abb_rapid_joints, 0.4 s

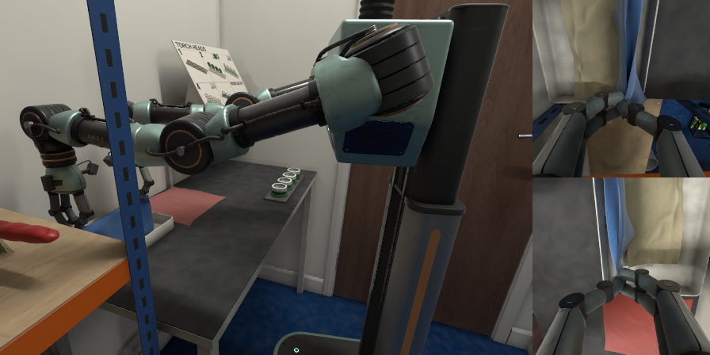R joints 64 -18 28 0 -100 29, 630 -20 875, -15 10 -98, 97 -19 -16, 0, tips 0 -6 142, 12 6 144, -12 5 144. L joints 62 -7 36 -4 -101 -6, 670 170 877, -6 2 -100, -98 20 6, 0, tips 0 3 141, 12 -5 144, -12 -7 143. Torso joints 673. Base. Camera 181 679 1216, 12 -93 -34, -99 -14 3
T_ROB_R: MoveAbsJ [64.2,-18.4,28.5,0.0,-99.9,28.8], vmax, fine, tool0;
T_ROB_R: g_MoveTo 0.0;
T_ROB_R: Set_thumb [0.0,-5.6,142.0];
T_ROB_R: Set_index [11.5,6.0,144.5];
T_ROB_R: Set_middle [-11.5,5.5,144.1];
T_ROB_L: MoveAbsJ [61.9,-7.0,36.0,-4.1,-101.2,-6.1], vmax, fine, tool0;
T_ROB_L: g_MoveTo 0.0;
T_ROB_L: Set_thumb [0.0,3.2,141.0];
T_ROB_L: Set_index [11.5,-5.2,144.1];
T_ROB_L: Set_middle [-11.5,-6.9,143.4];
Set_torso [673.2];
Set_base [0.0,0.0,0.0];

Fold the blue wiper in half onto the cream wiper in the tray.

T_ROB_R: MoveAbsJ [65.3,-18.3,24.8,-2.3,-92.8,28.3], vmax, fine, tool0;
T_ROB_R: Set_thumb [0.0,15.0,128.8];
T_ROB_R: Set_index [11.5,-11.1,135.0];
T_ROB_R: Set_middle [-11.5,-10.7,135.9];
T_ROB_L: MoveAbsJ [62.4,-6.6,33.0,-2.6,-93.9,-6.0], vmax, fine, tool0;
T_ROB_L: Set_thumb [0.0,-15.6,129.0];
T_ROB_L: Set_index [11.5,11.9,135.1];
T_ROB_L: Set_middle [-11.5,7.3,136.2];
Set_base [0.0,0.1,0.0];
